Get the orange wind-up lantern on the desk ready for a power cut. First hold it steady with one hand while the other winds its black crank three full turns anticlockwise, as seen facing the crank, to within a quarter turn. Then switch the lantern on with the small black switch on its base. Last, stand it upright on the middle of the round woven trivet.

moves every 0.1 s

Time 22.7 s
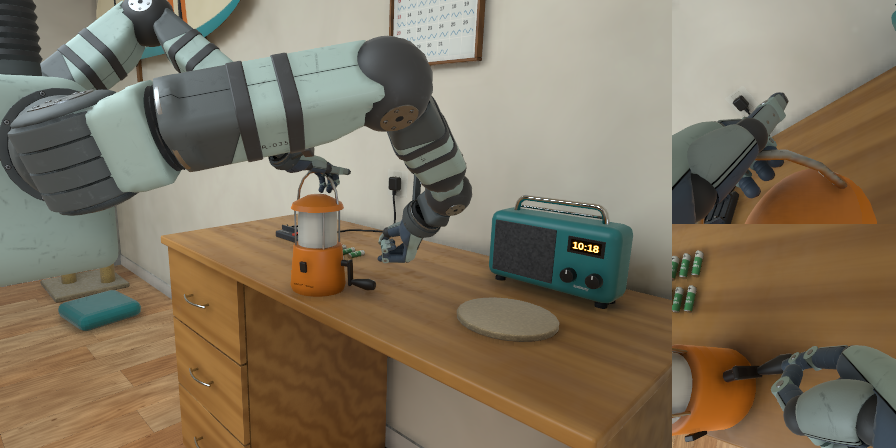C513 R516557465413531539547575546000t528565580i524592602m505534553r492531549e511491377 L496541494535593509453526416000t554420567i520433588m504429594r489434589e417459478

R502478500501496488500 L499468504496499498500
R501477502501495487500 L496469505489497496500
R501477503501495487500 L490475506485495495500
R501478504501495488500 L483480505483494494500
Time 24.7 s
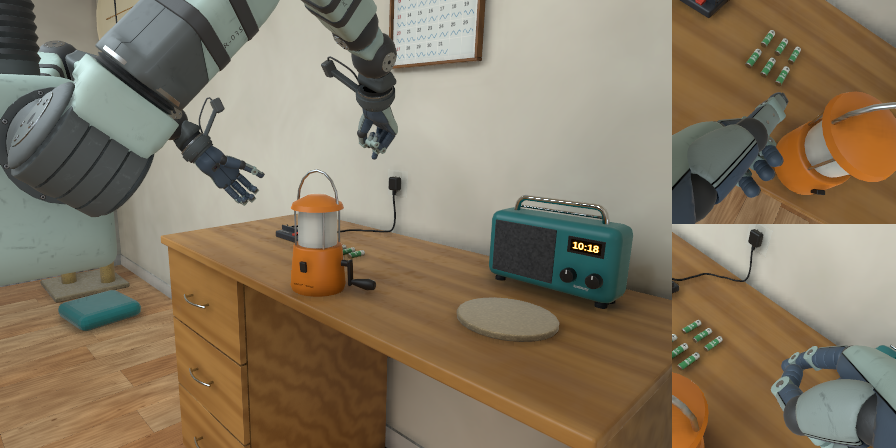C513 R512519481463591520568511573000t528565580i524592602m505534553r492531549e486454387 L459536487575540447482435426000t554420567i520432588m504429594r489434589e359476514

R483499513502496488500 L502524485484494494500
R483501512502496488500 L502524484484494494500
R483502512501495487500 L503524484484494494500
R483503512501495487500 L504524484484495494500
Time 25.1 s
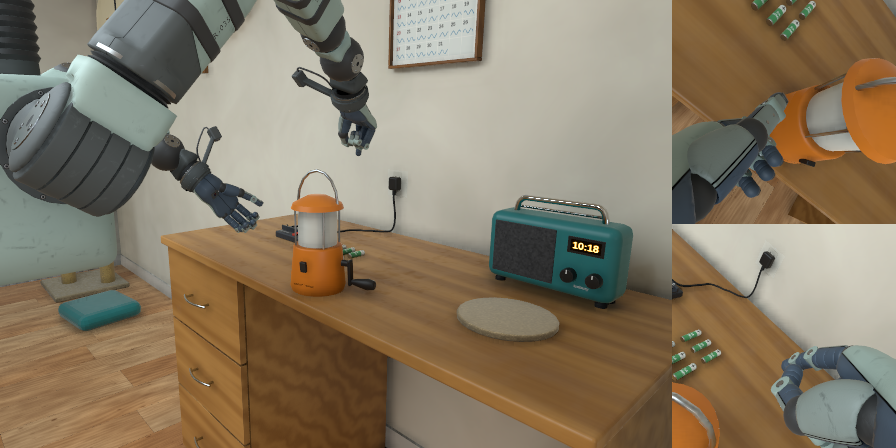C513 R505519487480596520563498577000t528565580i524592602m505534553r492531549e479451392 L461546481583520447482420442000t554420567i520432588m504429594r489434589e361487519

R482504511501495488500 L507523485484495494500
R482503511502495488500 L511521485484494494500
R483503511502495488500 L515519485484494494500
R483504511501495488500 L519516486484494494500
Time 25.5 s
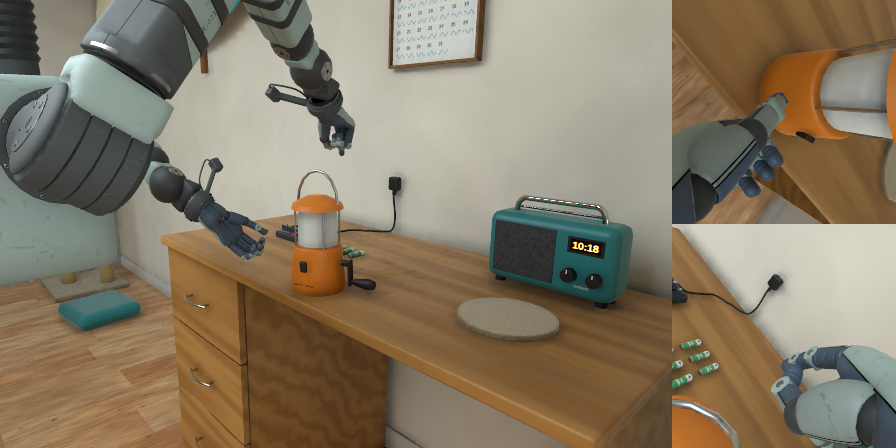C513 R498521493496598521556485582000t528565580i524592602m505534553r492531549e471449398 L466555475588500453479410462000t554420567i520432588m504429594r489434589e368499522

R484503510501496489500 L520512488485495495500
R486503509501497490500 L518509490486495496500
R489502507501497492500 L514506491489496496500
R491502504501497494500 L511505493492497497500
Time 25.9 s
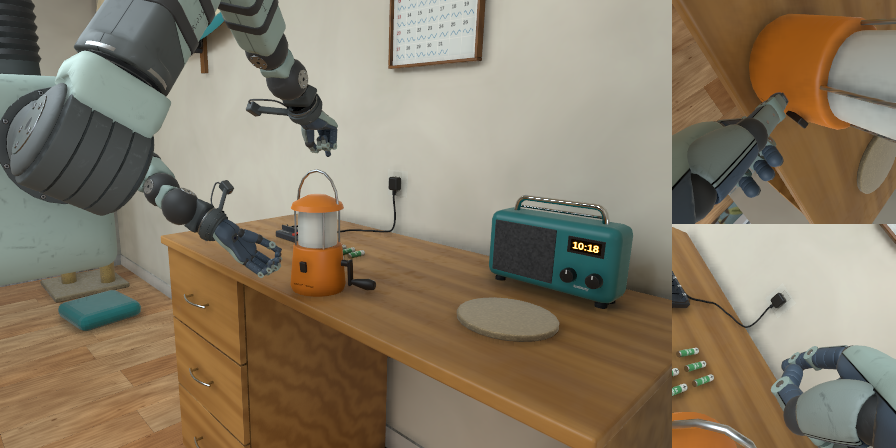C513 R492522497510597522548476584000t528565580i524592602m505534553r492531549e464449403 L474559472591485461475405479000t554420567i520432588m504429594r489434589e377509523

R495501502 L507503495496498498500
R498500500500500499500
L500499499500500500500
hold
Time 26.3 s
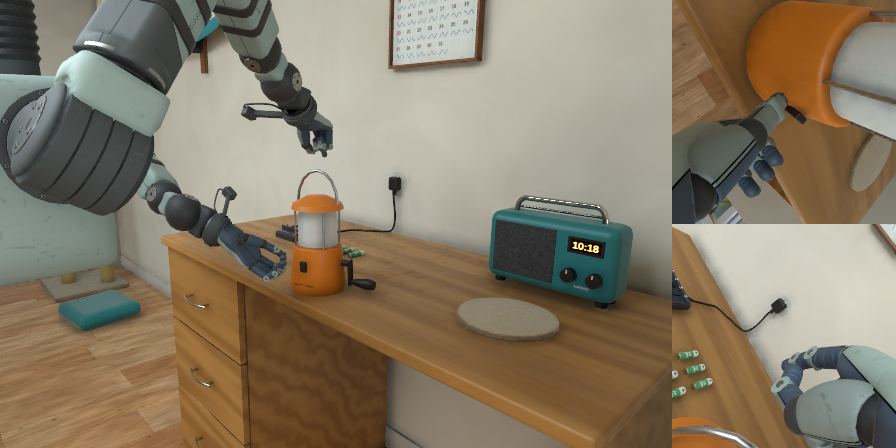C513 R491523498512597522546475585000t528565580i524592602m505534553r492531549e463449404 L476560471591482463474405483000t554420567i520432588m504429594r489434589e379511522

hold
L500500498
R501499498
R501499497
R501499496
